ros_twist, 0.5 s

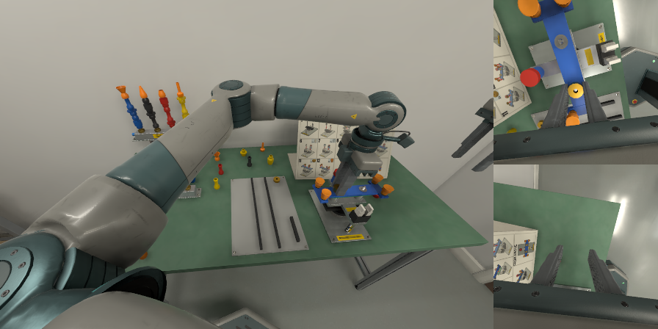R 773 -395 241, 0 0 -100, -86 -51 0, 50. L 582 -74 153, 0 0 -100, -92 -38 0, 27. Base. Head 26 42. Camera 133 35 578, 66 33 -67, 44 -90 0

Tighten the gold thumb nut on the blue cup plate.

right_twist: {linear: {x: 0.000, y: 0.000, z: 0.000}, angular: {x: 0.00, y: 0.00, z: 0.00}}
right_gripper: {position: 0.050}
left_twist: {linear: {x: 0.000, y: 0.001, z: -0.001}, angular: {x: 0.00, y: 0.00, z: -2.13}}
left_gripper: {position: 0.022}
cmd_vel: {linear: {x: 0.000, y: 0.000}, angular: {z: 0.000}}
head: {pan: 0.00, tilt: 0.00}
